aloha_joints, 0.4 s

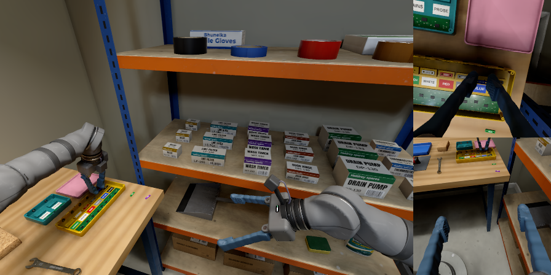R joints 32 63 -41 137 -122 53 -22, 438 -101 152, 40 74 -54, 91 -40 11, 124. L joints 81 31 -84 50 -141 102 56, 711 378 42, 8 20 -98, 93 -37 0, 16. Camera 110 -8 602, 86 -8 -50, -9 -100 0
[1.407, 0.543, -1.470, 0.870, -2.464, 1.784, 0.976, 0.13, 0.558, 1.105, -0.709, 2.399, -2.138, 0.920, -0.390, 1.00]

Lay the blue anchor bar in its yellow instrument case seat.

[1.383, 0.537, -1.464, 0.864, -2.465, 1.757, 0.993, 0.12, 0.558, 1.105, -0.708, 2.399, -2.137, 0.920, -0.390, 1.00]
